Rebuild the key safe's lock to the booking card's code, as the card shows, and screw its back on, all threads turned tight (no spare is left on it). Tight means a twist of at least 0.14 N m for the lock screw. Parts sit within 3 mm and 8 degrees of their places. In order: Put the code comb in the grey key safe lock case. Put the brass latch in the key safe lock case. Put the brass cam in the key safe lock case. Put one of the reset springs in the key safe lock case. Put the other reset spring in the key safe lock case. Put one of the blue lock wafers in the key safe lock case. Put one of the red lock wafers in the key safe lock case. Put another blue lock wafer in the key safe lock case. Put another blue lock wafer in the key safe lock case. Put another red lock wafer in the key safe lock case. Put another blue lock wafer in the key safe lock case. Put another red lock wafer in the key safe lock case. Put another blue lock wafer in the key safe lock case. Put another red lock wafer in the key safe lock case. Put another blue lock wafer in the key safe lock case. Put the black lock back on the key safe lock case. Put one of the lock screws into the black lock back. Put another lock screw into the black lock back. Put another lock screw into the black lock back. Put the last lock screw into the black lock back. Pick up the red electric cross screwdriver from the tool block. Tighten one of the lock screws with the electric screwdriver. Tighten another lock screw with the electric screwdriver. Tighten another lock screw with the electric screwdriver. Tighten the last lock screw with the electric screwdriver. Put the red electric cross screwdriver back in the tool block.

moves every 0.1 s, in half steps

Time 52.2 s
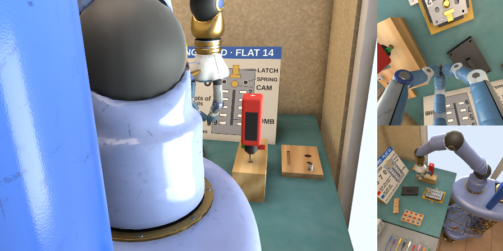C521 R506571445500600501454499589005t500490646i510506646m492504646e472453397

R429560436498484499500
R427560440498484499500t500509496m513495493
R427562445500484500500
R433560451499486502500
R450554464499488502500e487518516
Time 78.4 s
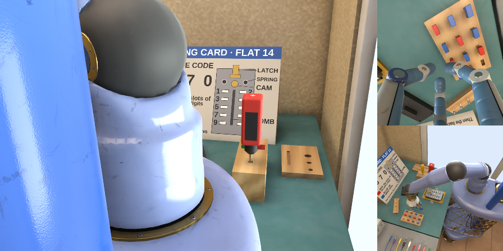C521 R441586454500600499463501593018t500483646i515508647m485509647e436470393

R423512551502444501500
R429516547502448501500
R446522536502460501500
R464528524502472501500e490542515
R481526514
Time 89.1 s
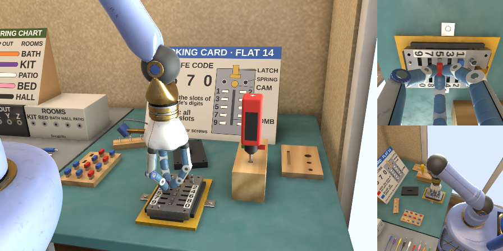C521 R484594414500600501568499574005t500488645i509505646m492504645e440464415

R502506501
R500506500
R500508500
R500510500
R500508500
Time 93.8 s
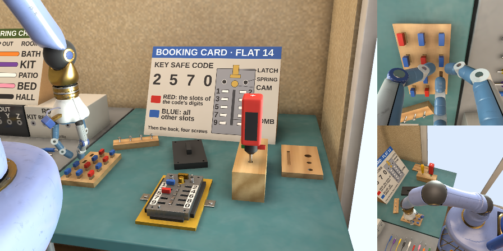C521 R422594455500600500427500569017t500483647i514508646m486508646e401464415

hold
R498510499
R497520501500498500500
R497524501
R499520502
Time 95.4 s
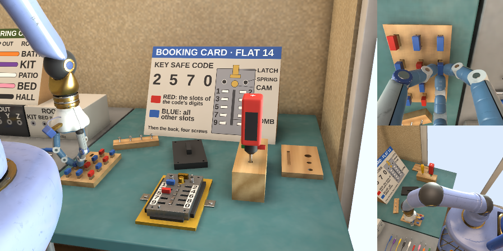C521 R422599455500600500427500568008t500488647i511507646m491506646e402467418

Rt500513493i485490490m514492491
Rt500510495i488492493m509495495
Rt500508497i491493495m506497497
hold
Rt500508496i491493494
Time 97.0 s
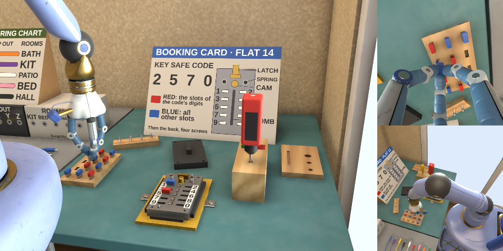C521 R435588448499600500453499588005t500489646i510507646m493504644e408458412

R579486454498556499500
R579490454499556502500i492491494m506497497
R579492454499556502500
R579494454500556500500e533502503
R577496454498556499500
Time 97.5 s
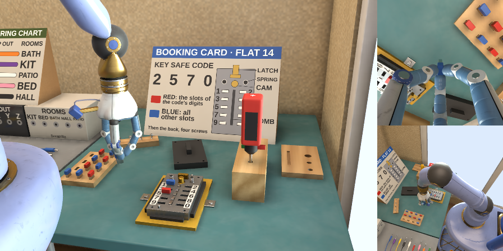C521 R458585434498600501509499600005t500489646i510506646m493504644e418456411

R579498454498556499500
R581500455500556500500
R578504456500554500500i491491493m506496496
R574508457500552500500i491491494m505497497
R563516463500546500500e543522511
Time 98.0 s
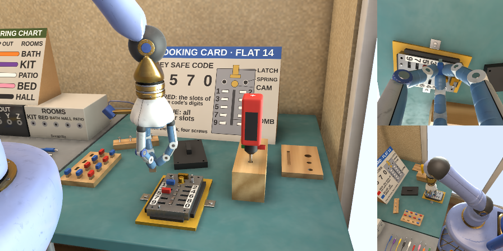C521 R479586423498600501556500583005t500489646i510506646m493504644e431459413

R546524471500534500500i492491494e537526515
R528526485501520498500e525522512
R511522494e517516507
R501514498e509510504
R498506499500500500500e504504502
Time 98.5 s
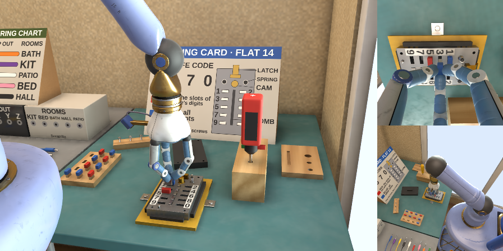C521 R485592419499600502569500572005t500489646i510506646m493504644e437464416

Re502502501
hold
hold
R500502500499500502500
R499506502498500506500
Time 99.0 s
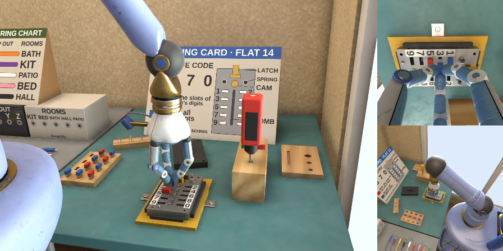C521 R485592418498600501569500572005t500489646i510506646m493504644e438465416

R500508500498500506500
R502508501500500504500
R503506499
R503506499
R503506499
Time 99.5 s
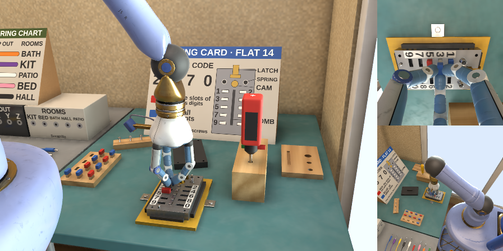C521 R486595419495600501569503572005t500489646i510506646m493504644e440467417

R500504500t501509495i491491494m504497498
R500504500
hold
R500500500
hold
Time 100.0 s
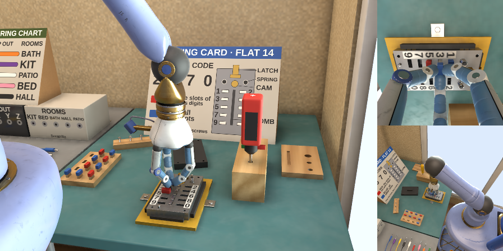C521 R486595419495600501569503572005t500489646i510506646m493504645e440467417

hold
Rt500505497i495494496m502498498
Rt500501500i499499500m501500500
Rt500499500i501500500m499501500
Rt500499500i501501500m499501500
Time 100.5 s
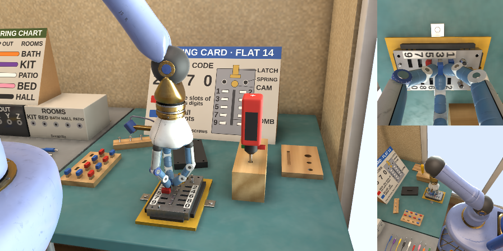C521 R486595419495600501569503572007t500488646i511507646m492505645e440467417

Rt500498500i502501500m498501500
Rt500497500i502501500m497501500
Rt500496500i503501500m497502500
Rt500495500i504501500
Ri504502500
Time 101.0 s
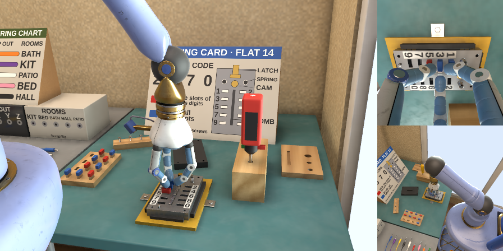C521 R486595419495600501569503572013t500485646i513508646m489507645e440467417

Rm499500500
hold
Ri501501500
Rt500500501i499500500
Ri499499500
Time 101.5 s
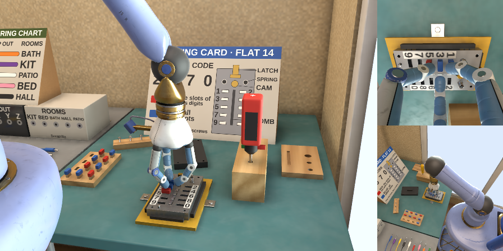C521 R486595418495600501569503572016t500483646i516509645m488507645e440467417

Ri498499500
R500500500i500500501m497502502
R500494500t500502500i499499500m500500501
R497484501t500500501i500500501m497502502
R489476506500492500500
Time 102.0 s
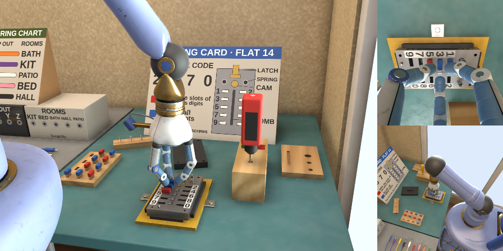C521 R485594419495600501569503572016t500484646i515508646m487508646e439466416

R475470509498482499500t500499500
R454472518498468499500
R437476526501456498500e446472489
R424484532501448498500
R419488534500444500500
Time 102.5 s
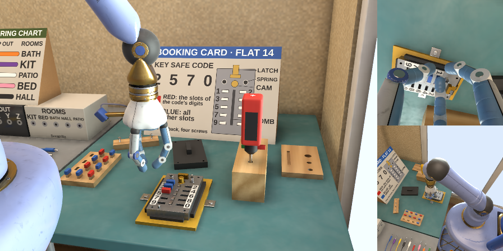C521 R470587425496600499539502592018t500483646i515508647m485509647e428459413

R417490533498444499500
R417492533500444500500
R417496533501442498500
R417498535501442498500
R415500534500444500500e452496491
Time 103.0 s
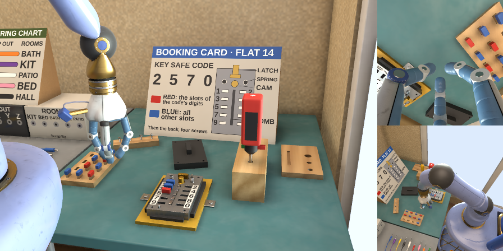C521 R448586434499600498487502599018t500483646i515508647m485509647e415454410

R417502535502444501500e453498494
R417504535502442501500
R417508533502442501500
R421512530502446501500
R425516530503450499500
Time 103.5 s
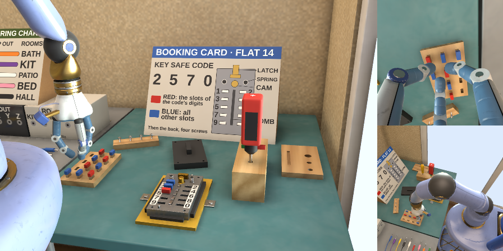C521 R427588443500600499440501580018t500483646i515508647m485509647e404455409

R441522523502460501500
R461528517502472501500
R484526508
R495520502
R500510500500500500500
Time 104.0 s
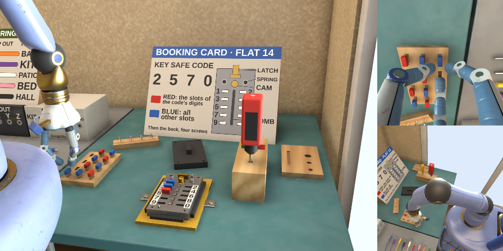C521 R419594446500600500427500569018t500483646i515508647m485509647e401459412

hold
hold
R501510498
R501520498502498501500
R500524500
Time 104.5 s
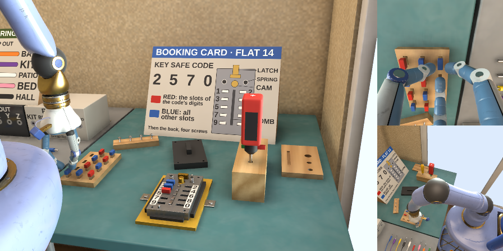C521 R420596446500600500427500568018t500483646i515508647m485509647e402461413

R500522500
R498514499
R500508500
R500504500
hold
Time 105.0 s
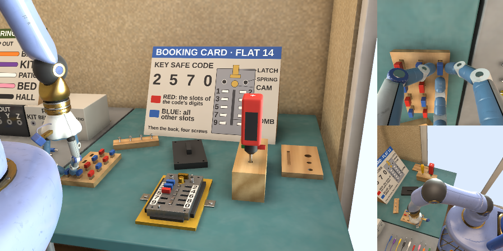C521 R419600446500600500427500568018t500483646i515508647m485509647e404463415

hold
Rt500503500i497499500m503498500
Rt500505500i495498500m505497500
Ri495497500
Rt500505500i496497500m505497500
Rt500504498i494496497m506496497
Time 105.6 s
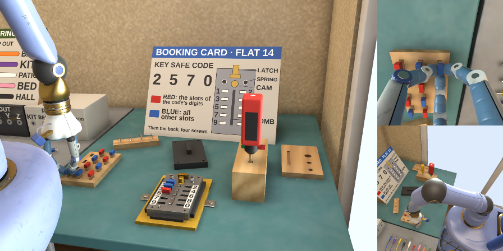C521 R419600446500600500427500568008t500488647i511507648m490506647e404463415

Rt500509495i489493492m511493492
Rt500511493i485490489m513492490
Rt500509495i489492492m509495494
Rt500507496i491493494m506497496
Rm506498497
